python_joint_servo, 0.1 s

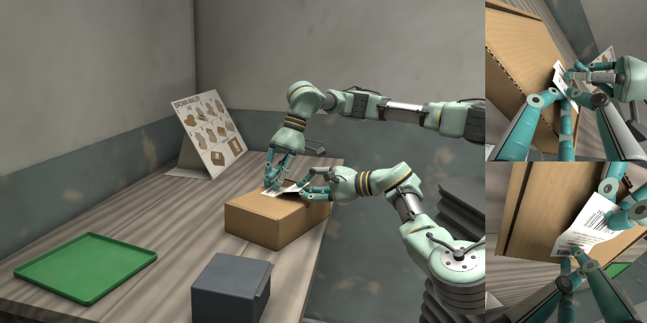R joints 92 51 -82 96 -121 93 152, 589 -270 919, 33 19 -92, 64 68 37, 29, tips 0 34 130, 12 12 155, -15 8 155. L joints 64 5 -79 110 24 -78 -93, 531 -202 926, 73 -63 -26, 20 -17 97, 0, tips 0 9 147, 6 -5 147, -7 -4 147. Torso joints 256. Base. Camera 789 738 1286, -10 -95 -29, -99 11 0
right.servo_j([1.606, 0.897, -1.431, 1.672, -2.120, 1.619, 2.648])
right.gripper.move(0.029)
right.move_thumb(0.000, 0.034, 0.130)
right.move_index(0.012, 0.012, 0.155)
right.move_middle(-0.015, 0.008, 0.155)
left.servo_j([1.118, 0.088, -1.387, 1.922, 0.426, -1.358, -1.622])
left.gripper.move(0.000)
left.move_thumb(0.000, 0.009, 0.147)
left.move_index(0.006, -0.005, 0.147)
left.move_middle(-0.007, -0.004, 0.147)
torso.move(0.256)
base.move(0.000, 0.000, 0.000)

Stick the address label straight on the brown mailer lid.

right.servo_j([1.603, 0.895, -1.437, 1.669, -2.125, 1.620, 2.647])
right.gripper.move(0.027)
right.move_index(0.011, 0.007, 0.154)
left.servo_j([1.158, 0.147, -1.407, 1.913, 0.436, -1.202, -1.681])
left.move_thumb(0.000, 0.004, 0.145)
left.move_index(0.001, -0.001, 0.144)
left.move_middle(-0.001, -0.001, 0.144)
base.move(0.000, 0.000, 0.001)
